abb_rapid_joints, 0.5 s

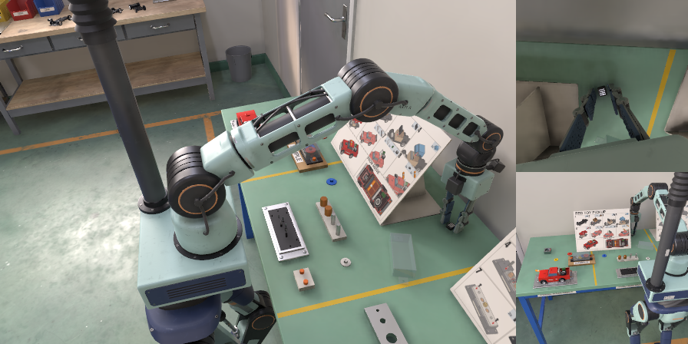R joints -1 64 4 62 -5 54 -12, 671 31 26, 0 -1 -100, 31 -95 1, 30. Torso joints 384. Base. Camera 76 -588 835, 10 77 -63, 98 -20 -9
MoveAbsJ [-1.2,64.2,3.7,62.1,-5.0,53.9,-12.0], vmax, fine, tool0;
g_MoveTo 30.1;
Set_torso [384.0];
Set_base [0.0,0.0,0.0];

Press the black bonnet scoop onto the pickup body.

MoveAbsJ [-1.3,64.4,3.6,62.1,-5.1,53.7,-11.9], vmax, fine, tool0;
g_MoveTo 0.1;
